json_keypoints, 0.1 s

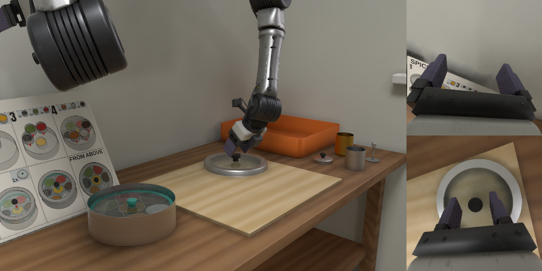R 88 -468 68, 60 -11 -80, -19 -98 -1, 53. L 281 80 441, 95 14 -27, 18 -98 12, 94. Base. Camera -601 572 429, 60 -76 -25, -79 -62 0
{"right": {"points": [16.9, -454.6, 163.0, 95.5, -432.1, 67.8, 81.2, -504.0, 67.3]}, "left": {"points": [166.6, 62.3, 473.7, 291.2, 24.1, 447.8, 270.1, 135.3, 433.7]}, "base": [0.0, 0.0, 0.000]}

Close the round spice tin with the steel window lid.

{"right": {"points": [21.2, -454.7, 151.0, 99.6, -432.5, 55.6, 85.5, -504.5, 55.5]}, "left": {"points": [166.7, 62.1, 473.7, 291.2, 23.8, 447.8, 270.2, 135.0, 433.7]}}
